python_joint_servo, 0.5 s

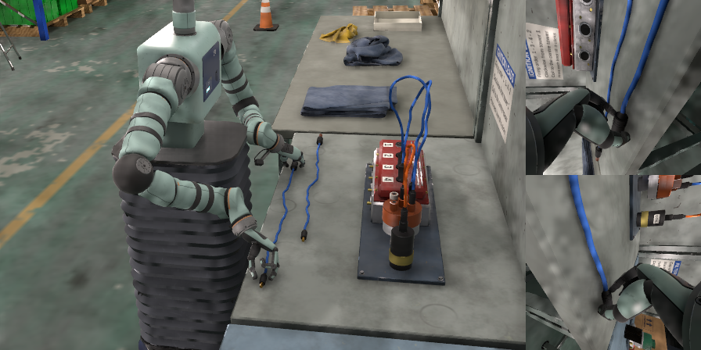R joints -3 72 -44 120 11 -84 82, 306 -457 814, 1 -64 -77, 100 2 0, 16, tips 13 20 104, 13 60 105, 6 36 62. L joints 13 27 -63 119 27 -143 104, 296 173 816, -1 58 -82, -100 -2 0, 21, tips 13 -16 104, 13 -62 105, 5 -37 62. Torso joints 311. Base. Camera 572 -1705 1729, -18 88 -45, 98 18 -4
right.servo_j([-0.051, 1.250, -0.766, 2.090, 0.196, -1.469, 1.438])
right.gripper.move(0.016)
right.move_thumb(0.013, 0.020, 0.104)
right.move_index(0.013, 0.060, 0.105)
right.move_middle(0.006, 0.036, 0.062)
left.servo_j([0.234, 0.465, -1.101, 2.069, 0.474, -2.494, 1.812])
left.gripper.move(0.021)
left.move_thumb(0.013, -0.016, 0.104)
left.move_index(0.013, -0.062, 0.105)
left.move_middle(0.005, -0.037, 0.062)
torso.move(0.311)
base.move(0.000, 0.000, 0.000)

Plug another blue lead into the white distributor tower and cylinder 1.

right.servo_j([-0.039, 1.257, -0.785, 2.083, 0.194, -1.463, 1.451])
right.gripper.move(0.010)
right.move_thumb(0.013, 0.024, 0.104)
right.move_index(0.013, 0.056, 0.105)
right.move_middle(0.005, 0.036, 0.062)
left.servo_j([0.235, 0.471, -1.104, 2.069, 0.474, -2.486, 1.813])
left.gripper.move(0.014)
left.move_thumb(0.013, -0.021, 0.104)
left.move_index(0.013, -0.058, 0.105)
